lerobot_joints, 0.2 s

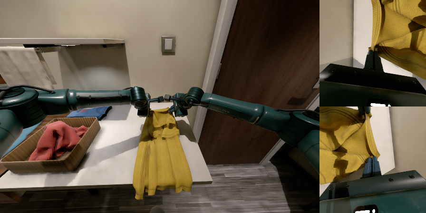R joints 84 34 -84 91 -119 54 -37, 628 -78 93, 62 33 -71, 74 6 67, 3. L joints 99 23 -104 88 59 -60 -18, 629 54 93, 67 -10 -74, -74 7 -67, 3. Torso joints 257. Base. Head -1 31. Camera 119 -2 428, 85 -2 -52, -2 -100 0
{"right_j1.pos": 84.4, "right_j2.pos": 34.1, "right_j3.pos": -84.3, "right_j4.pos": 90.9, "right_j5.pos": -118.8, "right_j6.pos": 53.9, "right_j7.pos": -36.9, "right_grip.pos": 3, "left_j1.pos": 99.1, "left_j2.pos": 22.8, "left_j3.pos": -103.7, "left_j4.pos": 88.1, "left_j5.pos": 59.0, "left_j6.pos": -59.5, "left_j7.pos": -18.2, "left_grip.pos": 2, "t1.pos": 257.4, "forward.pos": 0.0, "left.pos": 0.0, "turn_left.pos": 0.0, "pan.pos": -1.2, "tilt.pos": 31.4}

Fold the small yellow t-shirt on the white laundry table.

{"right_j1.pos": 83.1, "right_j2.pos": 33.0, "right_j3.pos": -84.7, "right_j4.pos": 88.1, "right_j5.pos": -118.2, "right_j6.pos": 52.6, "right_j7.pos": -38.5, "right_grip.pos": 1, "left_j1.pos": 97.3, "left_j2.pos": 21.8, "left_j3.pos": -103.9, "left_j4.pos": 85.3, "left_j5.pos": 59.3, "left_j6.pos": -58.2, "left_j7.pos": -19.6, "left_grip.pos": 0, "t1.pos": 257.4, "forward.pos": 0.2, "left.pos": 0.1, "turn_left.pos": 0.0, "pan.pos": -1.2, "tilt.pos": 31.4}
